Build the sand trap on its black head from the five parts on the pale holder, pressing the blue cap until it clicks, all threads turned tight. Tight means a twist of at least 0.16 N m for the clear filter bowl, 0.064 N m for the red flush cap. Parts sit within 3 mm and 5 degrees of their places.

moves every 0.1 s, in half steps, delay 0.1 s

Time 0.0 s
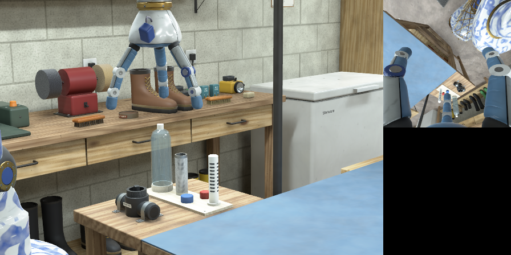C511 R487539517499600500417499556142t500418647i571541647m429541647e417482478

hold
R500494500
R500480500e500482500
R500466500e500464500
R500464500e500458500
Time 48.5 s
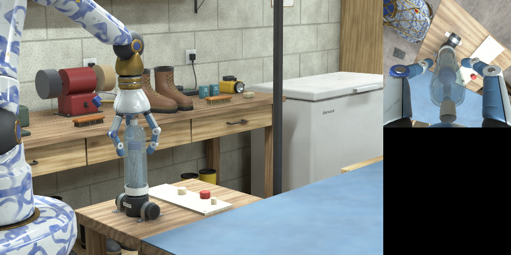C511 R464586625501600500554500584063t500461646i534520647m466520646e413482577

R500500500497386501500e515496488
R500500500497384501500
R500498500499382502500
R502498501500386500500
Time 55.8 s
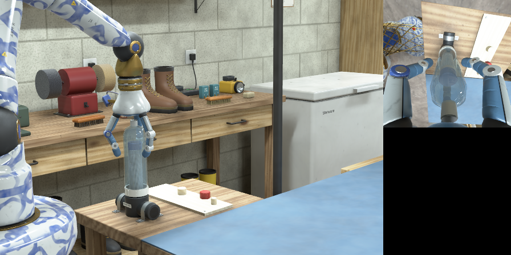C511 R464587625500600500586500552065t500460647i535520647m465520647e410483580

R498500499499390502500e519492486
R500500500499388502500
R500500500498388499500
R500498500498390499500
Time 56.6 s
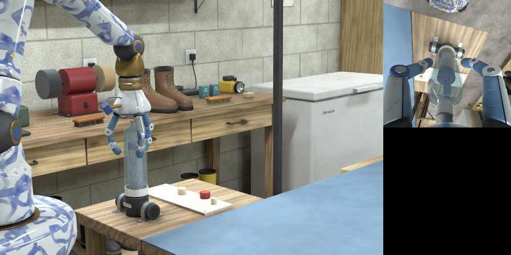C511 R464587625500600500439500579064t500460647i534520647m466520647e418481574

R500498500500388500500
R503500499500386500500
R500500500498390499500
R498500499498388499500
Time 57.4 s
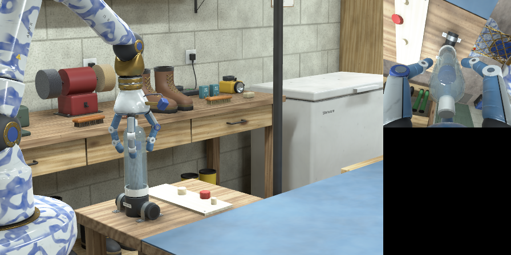C511 R464587625501600500424500436061t500461647i533519647m466519647e423480570

R500502500t500505500i495497500m504498500
R500502500500508500500t500502500i500499500m504498500
R500502500502548501500t500506498i492494497m507496498
R500502500502592501500t500519493i475486489m522487490
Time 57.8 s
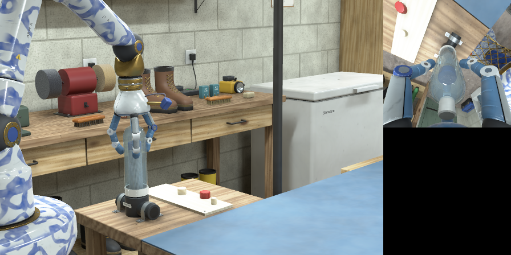C511 R464587625501600500422501437054t500465647i531518647m471517647e423480570

R498500499502612501500t500530487i462479478m534480480
R498500499502618501500t500533485i460478475m537479476
R498500499502618501500
R498500499500616500500e483504515
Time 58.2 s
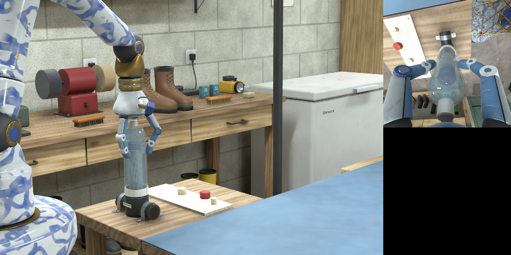C511 R464587625501600500401501516049t500467646i528517646m472515646e420480572

R498500499502616501500t500532485
R498500499502618501500
R497500498502616501500
R496500499502616501500e478504514
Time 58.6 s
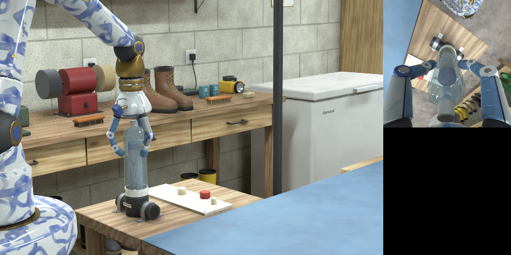C511 R464588625501600500439501580049t500467646i528517646m472515646e418481574

R496500499502618501500
R496500499503616499500
R496500499503618499500i463477476m539481476
R496500499502618501500e475508519
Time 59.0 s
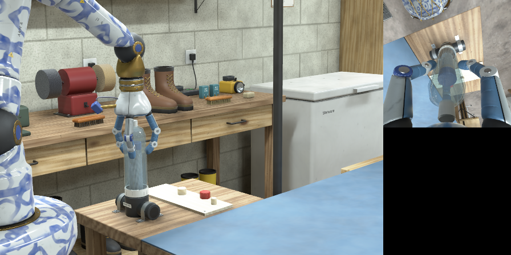C511 R464588625501600500532500595049t500468645i528518646m471515646e413482578

R496500502502616501500
R496500502500616500500
R496500502501618498500
R496500502503616499500e467514524
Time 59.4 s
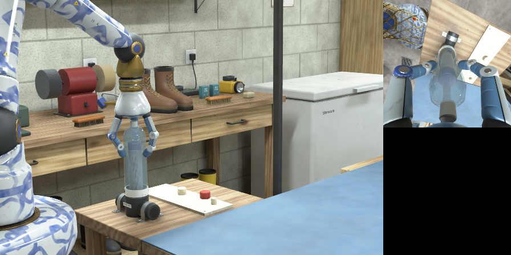C511 R464588625500600499589500545049t500468645i528518646m472516646e409484582

R497500501503616499500
R497500501500616500500
R497500501500616500500
R497500501501618498500e465528532
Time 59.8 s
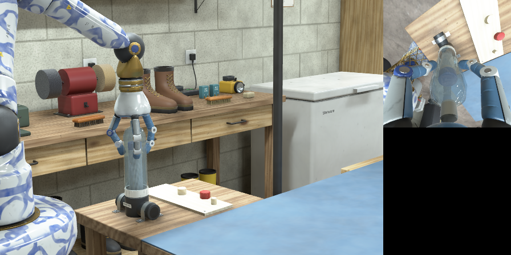C511 R464588625500600499592500462049t500469645i529518646m472516646e403488587

R497500501501618498500
R497502501503616499500
R497502501503616499500e467538536
R497500501500618500500
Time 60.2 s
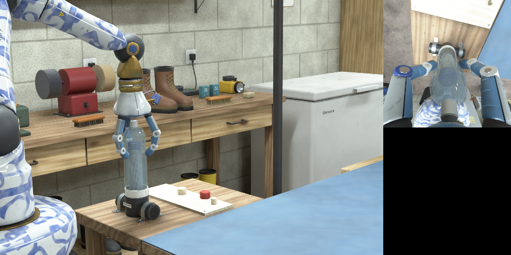C511 R464588625500600500519500402049t500469645i530517646m473517645e394496596

R497500501500616500500t500530486i460478475
R498502499500614500500
R497502498500596500500
R497500498500576500500i459479474
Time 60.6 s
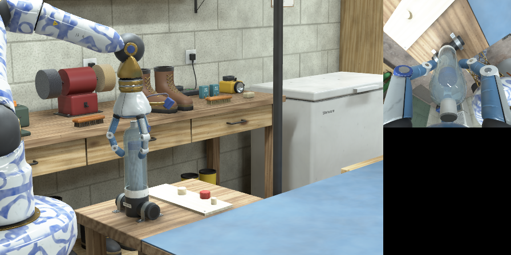C511 R464588625500600499439500421049t500468645i530517646m474517645e389504602

R497500498500554500500e487524516
R497502498500540500500
R498500496500522500500m534479478
R498500496
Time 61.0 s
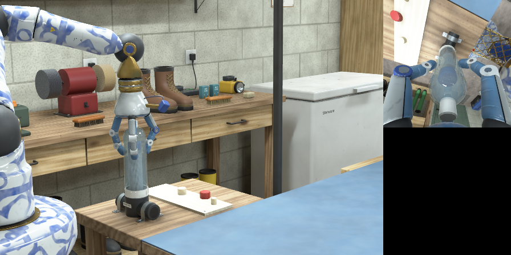C511 R464588626501600500414500449049t500467645i531516646m475517645e387508605

hold
Ri458480475m534478478
R498500496500504500500
R498500496500518500500i457481474
R498500496502532501500
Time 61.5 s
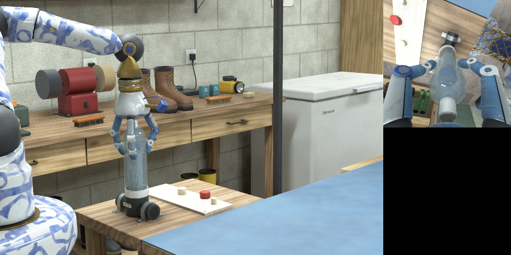C511 R464588626501600500413501450049t500467646i530516646m475517645e387508605

R498500496502534501500
R498500496500528500500
R497500498499516502500
Ri456483475m532476478
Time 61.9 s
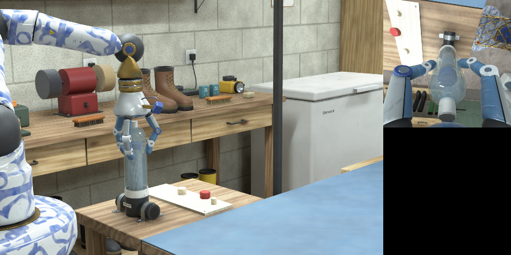C511 R464588626501600500404501471049t500467646i532515646m476518645e387510606

hold
Ri455485474m530475478
Rt500524490i465484483m525482486
Rt500509498i487495497m509493497
R497498493t500499500i500500501m500501500
R499498494i500501500m499501500
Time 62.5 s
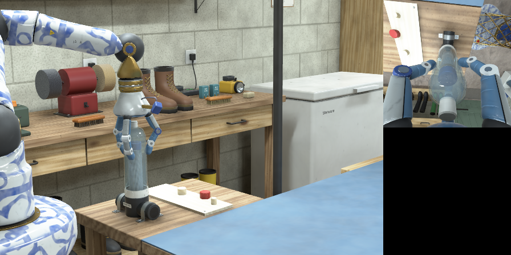C511 R464588626500600500404500471051t500466646i533514647m476518645e387510606

R499498494500502500500t500499500i501502500m499501500
Rm499501500
R499496497t500496500i504504500m494503500
R499486497500494500500t500495500i502504500m490503500
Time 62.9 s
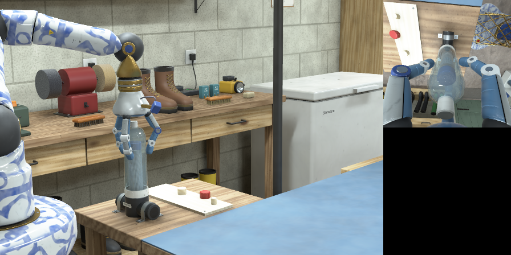C511 R464588625501600500404500472056t500463646i534516647m474519646e386510606

R501472498500484500500t500495500i501504500m492502501
R500448500500460500500t500498500m495500501
R502426501500436500500e508456467
R509416508499416502500t500501500i500501500m499499500
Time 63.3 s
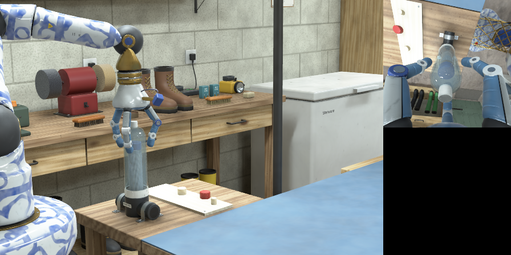C511 R464579625501600500412501453067t500458646i536520647m465521647e387503601

R520422520497402501500t500503500i497499500m502498500
R537452539498396499500t500508500i492496500m507495500
R553484554500396500500t500512500i489494500m511494500
R566514563500398500500t500503500i496498499m504498499e584514525
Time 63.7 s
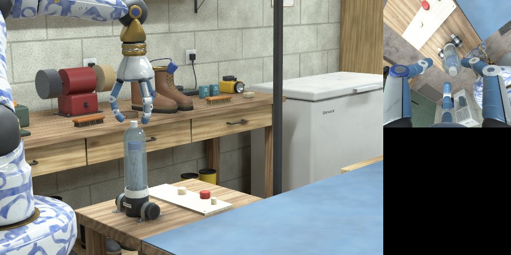C511 R468566630501600500458500409061t500461646i533519647m467519647e394496596

R577532565500402500500t500514496i483490493m517490493e589534535
R586540559500402500500t500503500i498498500m503498500e598540534
R594542546502400501500t500508498i490494497m510494497e603544525
R598548529503400499500t500517493i480488490m520488490e602546517
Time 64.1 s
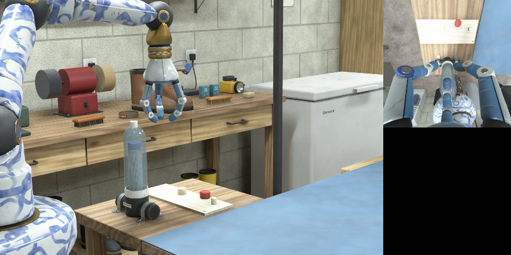C511 R484571643500600499530499405032t500474645i520511644m480512644e414502603

R597556521503398499500t500498501i504503502m496502502e597550509
R577570515503396499500
R558590510502394501500
R533602505500398500500
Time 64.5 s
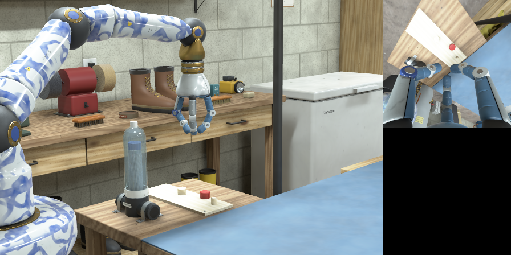C511 R504585649500600499592500462034t500473646i521512646m479512646e438515606

R513610502501404498500
R503606499501412498500
R498592499500424500500e511528509
R499566497500446500500e507522507
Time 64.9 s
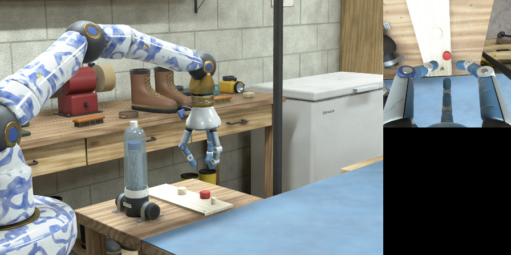C511 R507607649500600499596500529041t500471646i524514647m476514647e442522607

R499542497500470500500e504514505
R500516500503488499500
hold
R498500499500500500500
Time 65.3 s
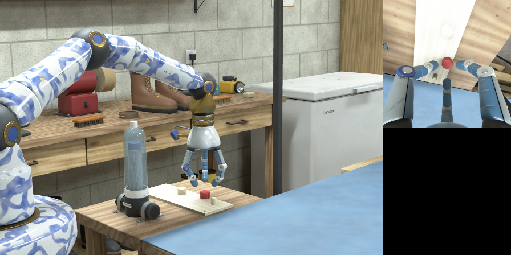C511 R507615649500600500588500548041t500471646i525514647m475514647e443523608

hold
R500500500
hold
hold
R500506500
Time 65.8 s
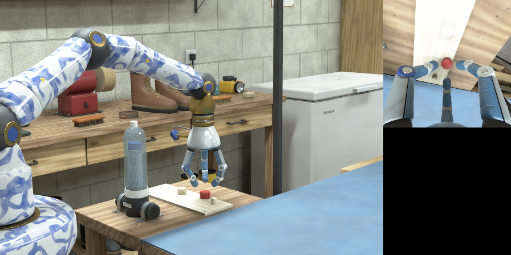C511 R507615649500600500588500548041t500471646i525514647m475514647e443524608

R500516500t500502500i498499500m502499500
R501528498t500503499i495497498m505497498
R501532498t500513496i484490493m517491493
R500528500t500502500i497498499m503498499
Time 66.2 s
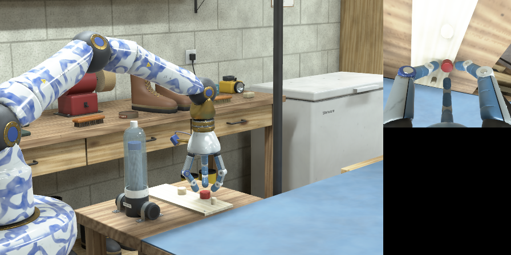C511 R507620649500600500588500548029t500476645i519511645m481511645e444526609

R500520500t500508497i490494496m510494496
R500512500t500506498i492496497m507496497
R500512500t500503499i497499500m502499500
Rt500500501i500501502m499501502
hold
Rt500501500i500501501
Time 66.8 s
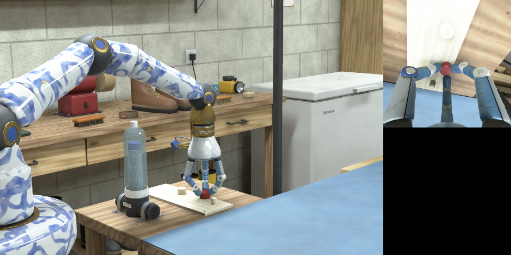C511 R508622649500600500588499548022t500478645i515508643m485508643e444527609

hold
Ri499500500m501500500
Rt500504499i495497499m505497498
Ri494496498m506496498
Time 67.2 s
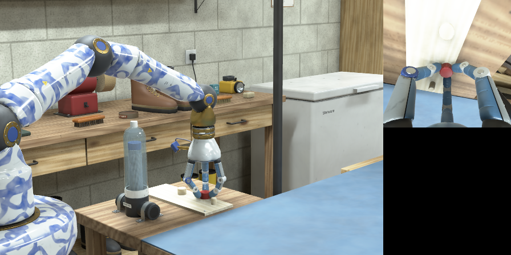C511 R508623649500600500588500548024t500478645i516510644m484510644e444528609

Rt500505498i493496497m507495497
R500500500t500506498i492495496m508495496
R498490499500494500500t500507498i491495496m509495496
R498474499500486500500t500507497i490494495m510494495
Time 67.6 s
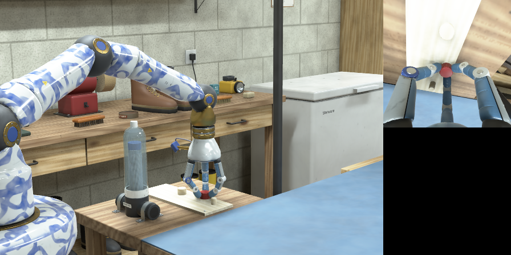C511 R507622649500600500587500550022t500479646i515509644m484509644e444527609

R500448500500462500500t500509497i489494495m511494495
R500424500500436500500t500509496i488493494m512494494
R493406496497416501500t500510495m513493493
R483396489497402501500t500511495i487492492m514493492e485436468
